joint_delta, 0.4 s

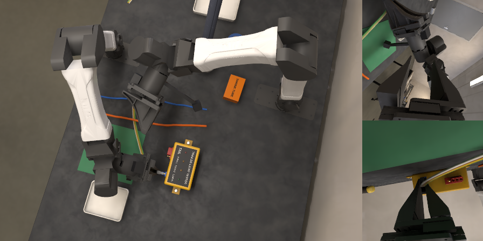R joints 23 25 107 22 39 -58, 405 -32 26, -6 82 -56, -100 -7 0, 9. L joints 78 14 105 10 149 -47, 304 -72 188, 92 -22 -32, 35 8 93, 44. Camera 393 61 968, -17 -7 -98, -31 95 -1

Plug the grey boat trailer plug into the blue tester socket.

R506501500491502505491 L500500500500500500499
